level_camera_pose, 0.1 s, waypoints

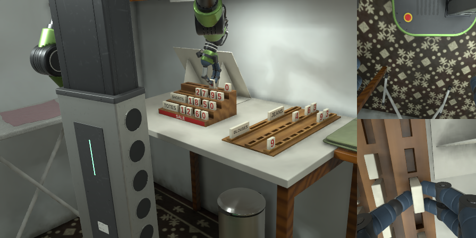R 129 388 1637, 8 97 22, 74 -21 64, 5, tips 0 -11 144, 12 12 147, -12 12 146. L -294 626 1294, 2 100 2, -67 3 -74, 126, tips 0 75 145, 12 -74 147, -12 -74 147. Base. Camera 1398, -2 33 94, 100 7 0
R532597659508597522574479564005t500500500i500500500m500500500 L426656573502600502433503426126t500500500i500500500m500500500 B500500500

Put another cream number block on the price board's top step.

R532598659507597522574480564000t500526485i500475487m500475487 L427656573502600502434503425126
